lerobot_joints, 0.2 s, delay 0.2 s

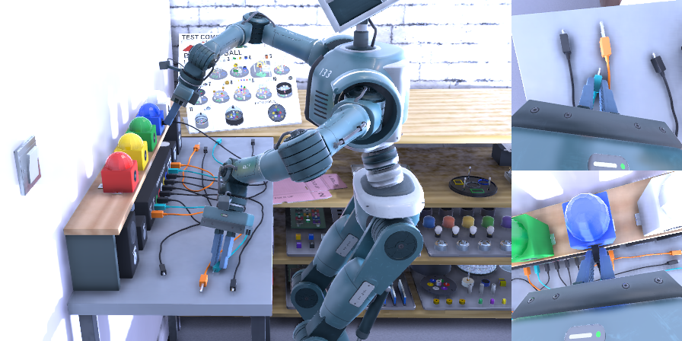R joints 108 35 -104 103 -105 73 -108, 547 -134 192, 49 -1 -87, -2 -100 1, 12. L joints 95 65 -124 125 51 -86 135, 378 367 15, 20 46 -86, 92 -40 0, 12. Torso joints 400. Base. Camera 271 1647 780, 1 -92 -39, -100 -1 -1
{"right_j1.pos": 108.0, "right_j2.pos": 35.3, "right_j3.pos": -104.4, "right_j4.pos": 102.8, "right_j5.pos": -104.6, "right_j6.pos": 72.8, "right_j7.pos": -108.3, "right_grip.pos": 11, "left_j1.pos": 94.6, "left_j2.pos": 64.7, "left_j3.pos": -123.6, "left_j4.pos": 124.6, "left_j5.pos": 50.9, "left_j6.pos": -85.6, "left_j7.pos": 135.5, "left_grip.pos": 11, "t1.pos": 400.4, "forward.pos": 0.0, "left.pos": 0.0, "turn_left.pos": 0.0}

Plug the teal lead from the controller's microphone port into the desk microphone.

{"right_j1.pos": 107.9, "right_j2.pos": 36.1, "right_j3.pos": -104.4, "right_j4.pos": 104.2, "right_j5.pos": -106.1, "right_j6.pos": 72.0, "right_j7.pos": -107.7, "right_grip.pos": 24, "left_j1.pos": 94.5, "left_j2.pos": 64.7, "left_j3.pos": -123.7, "left_j4.pos": 124.5, "left_j5.pos": 50.9, "left_j6.pos": -85.5, "left_j7.pos": 135.4, "left_grip.pos": 0, "t1.pos": 400.2, "forward.pos": 0.4, "left.pos": 0.0, "turn_left.pos": 0.0}
